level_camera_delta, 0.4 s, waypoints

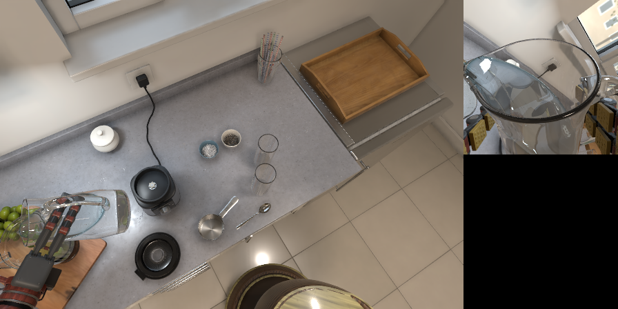R -361 690 146, 8 34 94, 55 -80 24, 105. Camera 964, 3 92 39, 100 -4 0

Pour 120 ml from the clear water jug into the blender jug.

R497497498503499490491
